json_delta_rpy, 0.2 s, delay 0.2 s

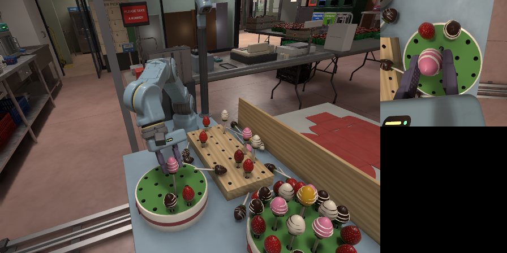R 719 -253 188, 49 8 -87, 21 -98 3, 33. Base. Camera 1153 -314 556, -83 26 -50, 34 94 -7

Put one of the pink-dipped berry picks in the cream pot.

{"arm": {"position": {"x": 0.3, "y": 0.3, "z": -13.8}, "grip": 0.45}}
